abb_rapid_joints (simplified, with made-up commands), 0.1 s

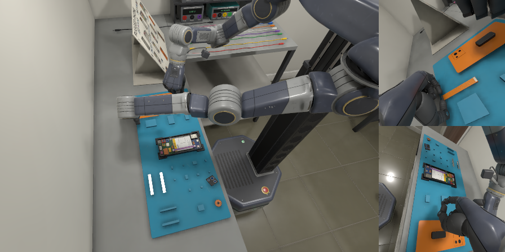R joints 57 43 -75 107 57 -89 -25, 415 -157 874, -10 -16 -98, 48 86 -19, 0, tips 33 78 94, 29 110 121, 5 40 64, -10 37 59, -22 38 55. L joints -21 71 3 2 35 -62 -81, 606 -113 805, 0 0 -100, -6 100 0, 6, tips 18 -32 106, 18 -63 108, 6 -44 74, -10 -41 66, -21 -39 60. Torso joints 576. Base. Camera 553 447 1518, -18 -55 -82, -97 24 5
T_ROB_R: MoveAbsJ [57.5,43.1,-75.2,106.7,57.3,-88.6,-24.9], v10, fine, tool0;
T_ROB_R: g_MoveTo 0.0;
T_ROB_R: Set_thumb [32.9,77.7,94.4];
T_ROB_R: Set_index [28.7,110.1,121.1];
T_ROB_R: Set_middle [5.3,40.4,63.9];
T_ROB_R: Set_ring [-9.6,37.4,58.8];
T_ROB_R: Set_little [-21.9,37.6,54.6];
T_ROB_L: MoveAbsJ [-21.4,71.3,3.4,1.9,35.0,-61.8,-80.6], v10, fine, tool0;
T_ROB_L: g_MoveTo 6.3;
T_ROB_L: Set_thumb [17.5,-31.8,106.2];
T_ROB_L: Set_index [18.3,-62.7,108.1];
T_ROB_L: Set_middle [6.2,-43.5,73.9];
T_ROB_L: Set_ring [-9.6,-40.6,66.3];
T_ROB_L: Set_little [-20.9,-38.7,59.8];
Set_torso [576.3];
Set_base [0.0,0.0,0.0];

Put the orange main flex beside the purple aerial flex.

T_ROB_R: Set_thumb [33.0,77.7,94.8];
T_ROB_R: Set_index [28.8,110.3,120.5];
T_ROB_R: Set_middle [5.0,39.5,63.8];
T_ROB_R: Set_ring [-9.6,37.5,58.7];
T_ROB_R: Set_little [-22.2,37.4,55.3];
T_ROB_L: MoveAbsJ [-21.3,70.2,3.3,4.3,34.8,-62.9,-79.9], v100, fine, tool0;
T_ROB_L: g_MoveTo 6.5;
T_ROB_L: Set_thumb [17.6,-31.0,107.0];
T_ROB_L: Set_index [18.2,-62.7,108.1];
T_ROB_L: Set_little [-21.6,-39.3,58.9];
Set_base [0.0,0.1,0.0];
